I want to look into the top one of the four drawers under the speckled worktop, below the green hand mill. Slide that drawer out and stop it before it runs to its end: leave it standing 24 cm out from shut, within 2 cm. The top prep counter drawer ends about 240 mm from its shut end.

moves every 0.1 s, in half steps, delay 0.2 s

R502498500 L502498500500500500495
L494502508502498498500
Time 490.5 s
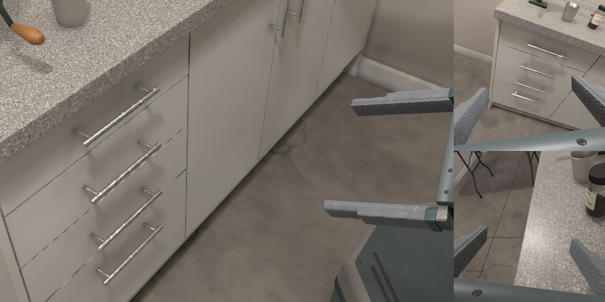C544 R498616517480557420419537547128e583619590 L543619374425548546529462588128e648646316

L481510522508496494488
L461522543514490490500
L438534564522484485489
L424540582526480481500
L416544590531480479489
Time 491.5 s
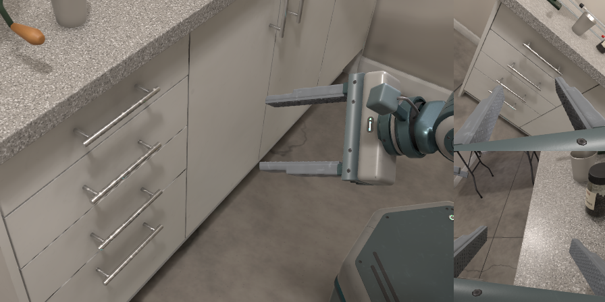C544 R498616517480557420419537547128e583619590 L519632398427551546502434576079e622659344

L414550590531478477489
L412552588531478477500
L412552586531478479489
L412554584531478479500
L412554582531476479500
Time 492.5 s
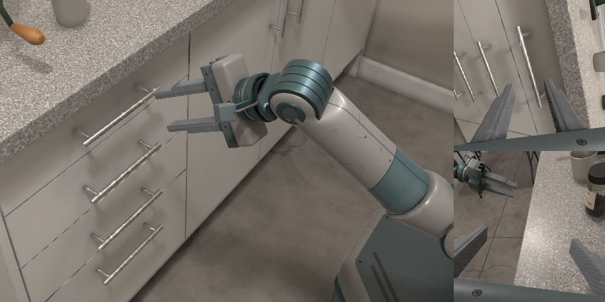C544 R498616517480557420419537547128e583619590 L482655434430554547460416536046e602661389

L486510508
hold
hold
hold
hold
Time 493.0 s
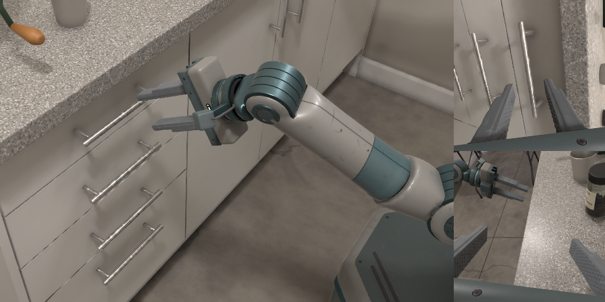C544 R498616517480557420419537547128e583619590 L477658437430554547455416530046e600660393

hold
L504496496
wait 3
L500500500500500500495
L488508508
L476518517500500500495
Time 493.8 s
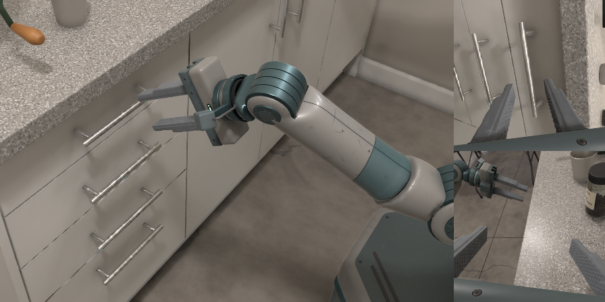C544 R498616517480557420419537546128e583619590 L478658437429554547455416530046e600660393

L457532529
L447542537500500500496e466474505
L443546539e462470503
L447542535e462468505
L459532527e470472507
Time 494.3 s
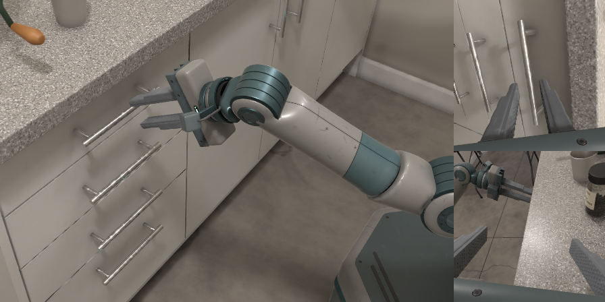C544 R498616517480557420419537547128e583619590 L470663442430554547455416530032e595656395

L472522519e476478503
L486510510e484486498
hold
L500498500
L502496500500500500468
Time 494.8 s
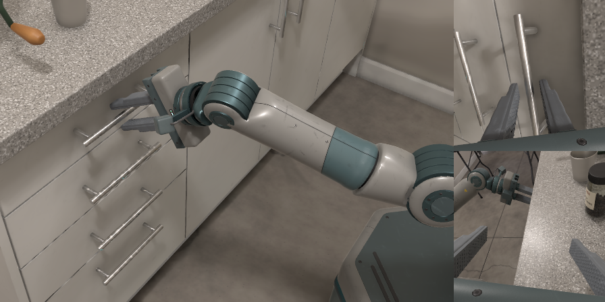C544 R498616517480557420419537547128e583619590 L463670447430554547455416530032e591653395

hold
hold
hold
hold
hold
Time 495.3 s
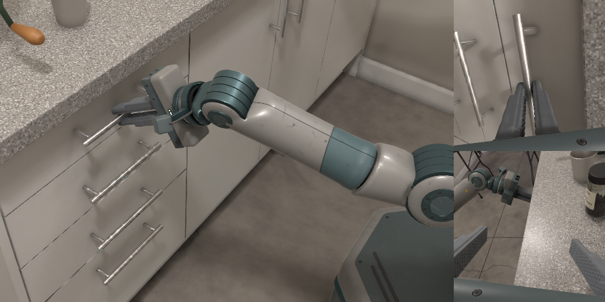C544 R498616517480557420419537547128e583619590 L462669447430554546455416530012e590652395

L508498494
L516498488
L533498477
L551498467
L571498454
L583500446
R506494498 L585500444
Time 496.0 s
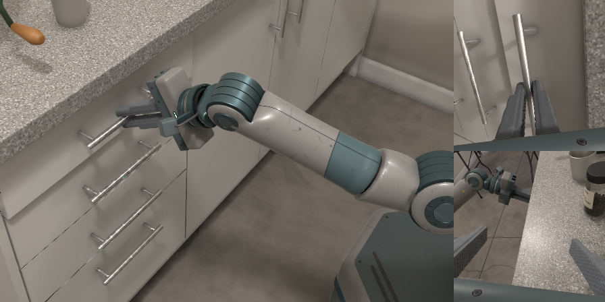C544 R497616517480557420419537546128e583619590 L468669444430554546455416530012e595657392

L579500446
R500500502 L577500448
L579500446
L581500446
L583500444
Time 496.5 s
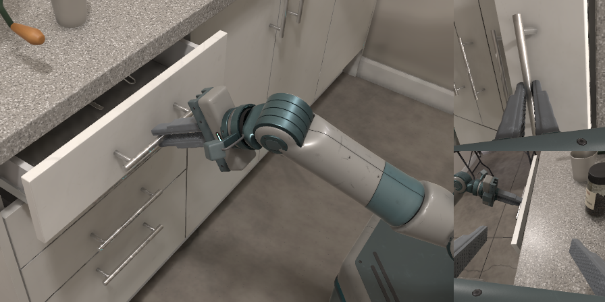C544 R498616517480557420419537546128e583619590 L484669432429554546455416530012e609665383

L581500444
L581500446
L579500448
L575500450
L569500454
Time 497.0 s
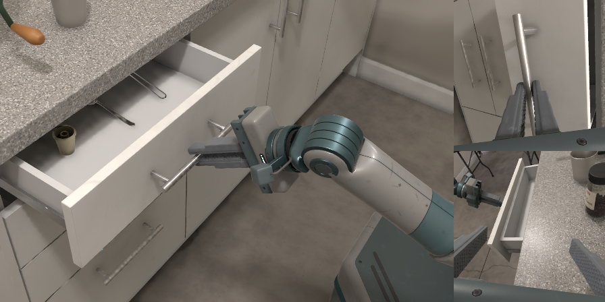C544 R498616517480557420419537546128e583619590 L501669422429554546455416530012e623671374

L559500461
L545500469
L531500479
L518500486
hold
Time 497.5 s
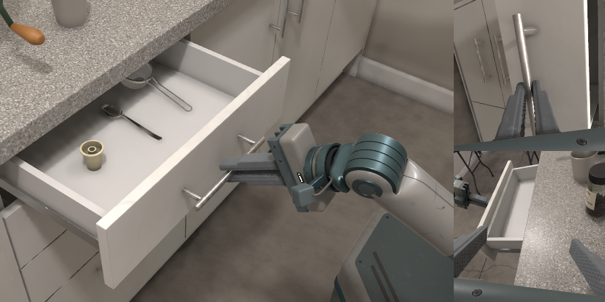C544 R498616517480557420419537546128e583619590 L512669414429554546455416530012e633673368

hold
hold
L502498498500500500500
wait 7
L502498498500500500526
hold
L504498496
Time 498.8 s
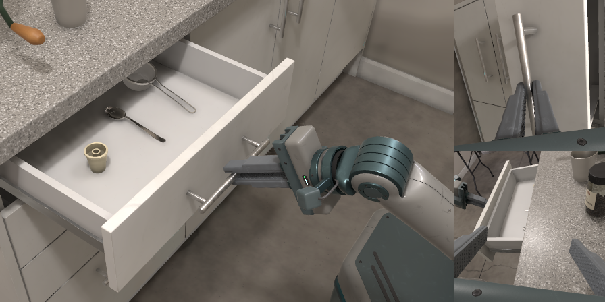C544 R498616517480557420419537546128e583619590 L513669414429554546455416530013e634673368

hold
hold
L504498498
L504496498
L512490492
L524480483502500500518
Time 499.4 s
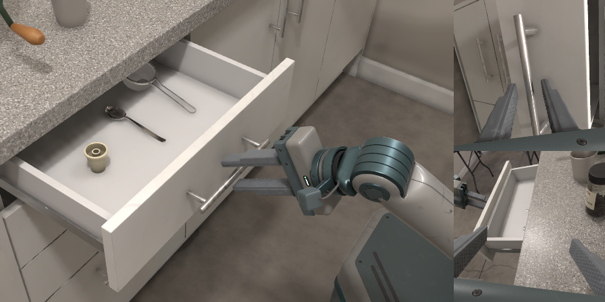C544 R498616517480557420419537546128e583619590 L513669413430554546455416530038e634673367

L545468471
L561454460500500500530
L573446452
L577440448500500500508
L569448456
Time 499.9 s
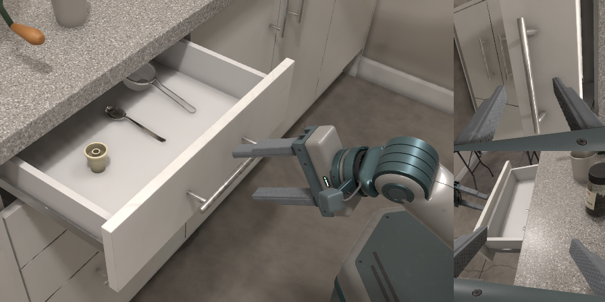C544 R498616517480557420419537546128e583619590 L522663408429554546455416530073e639673362

L555460465
L535474479
hold
hold
hold
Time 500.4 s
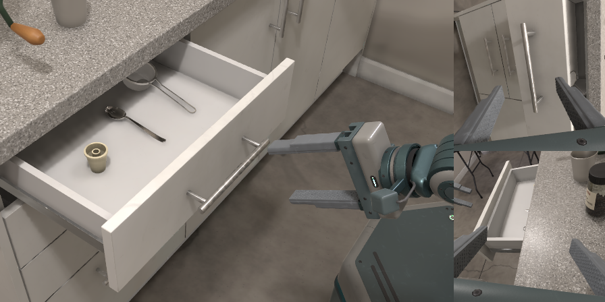C544 R498616517480557420419537546128e583619590 L532655401429554546455416529080e644671355

hold
hold
hold
L502498498
hold
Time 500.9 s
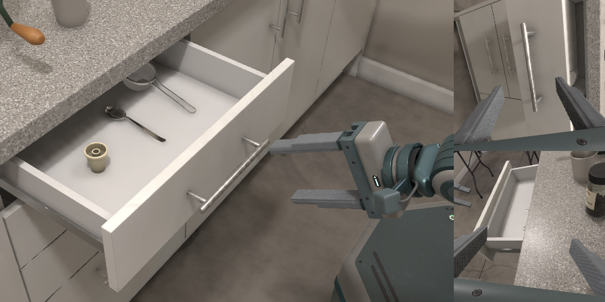C544 R498616517480557420419537546128e583619590 L532655401430554546455416529080e644671355

hold
hold
hold
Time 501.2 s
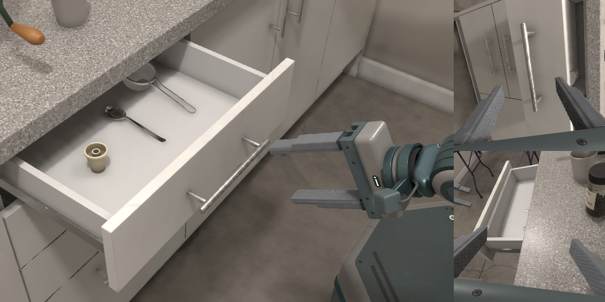C544 R498616517480557420419537546128e583619590 L532655401430554546455416529080e644671355

hold
hold
hold
hold
hold
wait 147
done
